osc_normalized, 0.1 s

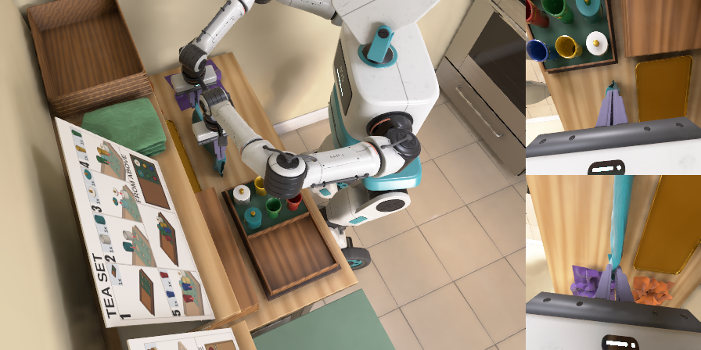R 575 -131 128, 9 -19 -98, 94 35 2, 9. L 496 79 130, 1 0 -100, 94 34 1, 2. Base. Camera 435 778 1230, -5 -49 -87, -100 6 3

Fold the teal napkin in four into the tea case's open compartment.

[-0.033, -0.013, -0.020, -0.001, -0.011, 0.003, 0.93, -0.033, -0.012, -0.024, 0.007, -0.021, -0.003, 1.00, 0.000, 0.000, 0.000]
